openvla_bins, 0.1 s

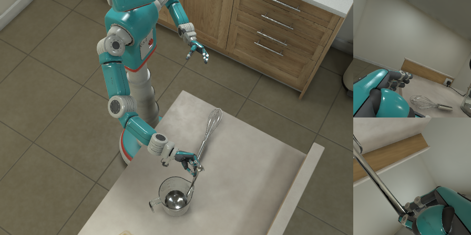R 64 188 1297, 41 81 -43, 90 -30 30, 0, tips 10 24 82, 16 32 83, 3 33 82, -7 26 41, -14 26 37. L 82 -243 1614, -24 91 -34, -96 -16 24, 63, tips 10 8 81, 14 -69 82, 3 -70 83, -8 -70 80, -19 -69 68. Camera 2390, -1 -47 -88

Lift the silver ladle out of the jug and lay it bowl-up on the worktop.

128 128 128 128 128 128 0 128 128 128 128 128 128 128 128 128 128 128 128 128 128 128 128 128 128 128 128 128 255 128 128 128 128 128 128 128 128 128 128 128 128 128 128 128
